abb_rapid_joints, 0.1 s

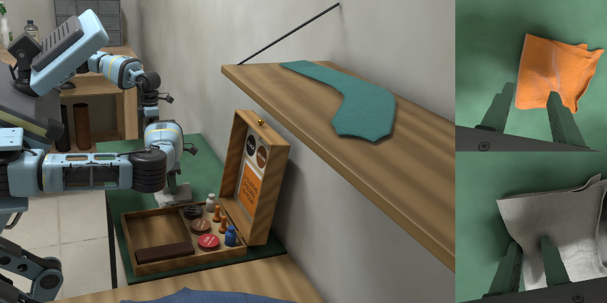R joints 119 12 -94 86 81 -90 74, 537 -24 15, 9 -10 -99, 0 -99 11, 24. L joints 141 51 -111 103 -76 77 49, 522 262 85, 1 -11 -99, 1 -99 11, 40. Torso joints 333. Base. Camera 230 -1276 799, 33 83 -44, 94 -34 6
T_ROB_R: MoveAbsJ [119.4,11.6,-94.1,85.9,81.2,-89.6,74.3], vmax, fine, tool0;
T_ROB_R: g_MoveTo 24.1;
T_ROB_L: MoveAbsJ [141.3,51.2,-111.1,102.9,-75.7,76.8,48.5], vmax, fine, tool0;
T_ROB_L: g_MoveTo 40.3;
Set_torso [333.2];
Set_base [0.0,0.0,0.0];

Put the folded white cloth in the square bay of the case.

T_ROB_R: MoveAbsJ [119.4,12.1,-94.4,86.2,81.0,-89.7,74.0], vmax, fine, tool0;
T_ROB_R: g_MoveTo 20.5;
Set_base [0.0,-0.1,0.0];
